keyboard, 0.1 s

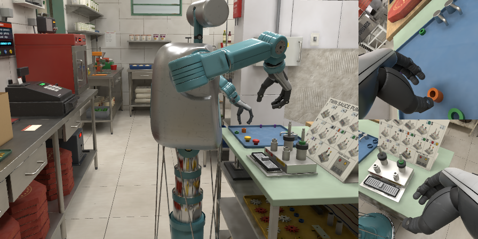R 302 194 1094, -35 83 43, 93 33 14, 40, tips 15 19 125, 21 74 125, 4 74 125. L 390 460 1879, 0 100 0, -98 0 -22, 37, tips 15 -21 125, 24 -73 126, 6 -73 125. Base. Camera 529, 0 23 97, 100 0 0

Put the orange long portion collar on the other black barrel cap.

R> x1 L> f8 s1
